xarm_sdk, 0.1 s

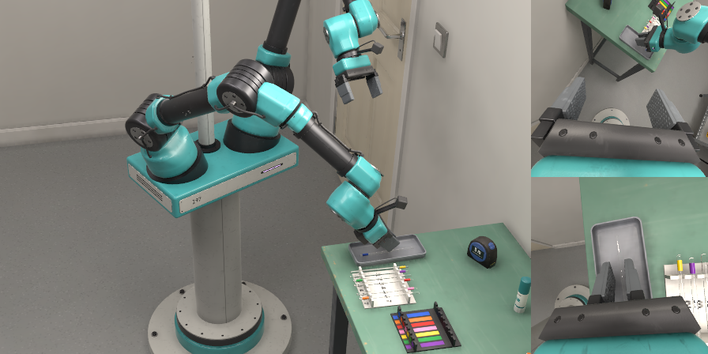R 724 61 39, 27 60 -75, 91 -41 0, 18. L 446 203 304, 68 -12 -72, -4 -99 12, 94. Camera 1768 -1156 1291, -66 51 -56, 61 79 0
right.set_servo_cartesian([724.0, 60.8, 39.4, 179.9, -41.2, 65.6])
right.set_gripper_position(164)
left.set_servo_cartesian([446.5, 203.4, 303.5, 170.3, -42.7, 4.0])
left.set_gripper_position(850)

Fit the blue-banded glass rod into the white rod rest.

right.set_servo_cartesian([725.0, 60.8, 30.4, 179.8, -41.3, 65.7])
